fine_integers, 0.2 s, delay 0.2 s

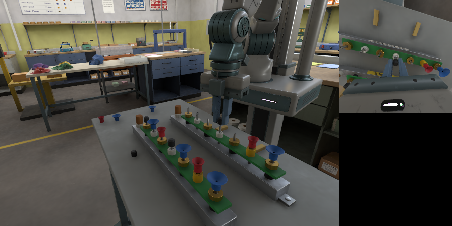R 495 145 108, 0 0 -100, -14 99 0, 15. Base. Camera 887 412 326, -58 -72 -40, -77 64 -4
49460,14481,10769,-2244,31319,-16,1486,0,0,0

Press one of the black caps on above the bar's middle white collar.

49470,14459,9264,-2254,31314,-12,486,-5,0,3
